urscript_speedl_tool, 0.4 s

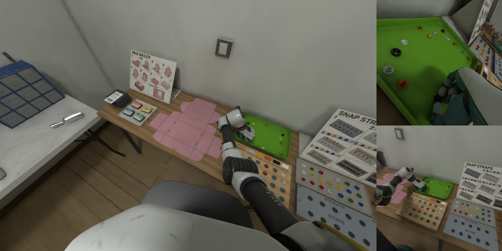R 351 697 415, 0 100 0, 97 0 -22, 5, tips 18 32 106, 19 61 108, 7 43 70, -10 40 62, -21 40 56. Base. Camera 1498, 0 80 60, 100 0 0

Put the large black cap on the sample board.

speedl(in_tool([-0.003, 0.003, -0.043, 0.00, 0.00, 0.00]), a=5)
rq_move(255)
set_thumb([0.000, 0.000, 0.000])
set_index([0.000, 0.000, 0.000])
set_middle([0.000, 0.000, -0.004])
set_ring([0.000, 0.002, -0.006])
set_little([-0.002, 0.000, -0.003])
set_base([0.000, 0.000, 0.000])
